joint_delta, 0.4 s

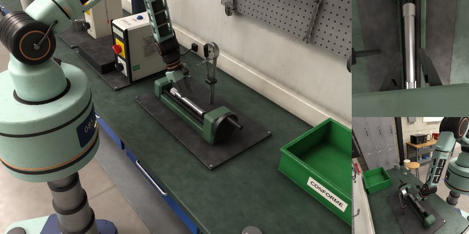R joints -49 61 2 104 -76 29 -21, 450 346 109, 41 -20 -89, -59 -80 -9, 32. Torso joints 409. Camera 578 -789 919, -12 77 -63, 99 16 0

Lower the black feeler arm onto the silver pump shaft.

R479405457608320428489503
